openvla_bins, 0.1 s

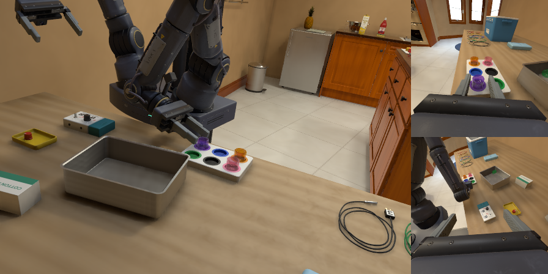R -402 -283 860, 61 77 -16, -63 36 -68, 110. L -17 -3 803, 74 57 -35, -58 28 -77, 40. Camera 1202, 11 -90 -42

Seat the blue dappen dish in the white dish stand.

128 128 128 128 128 128 255 118 120 120 133 121 143 93
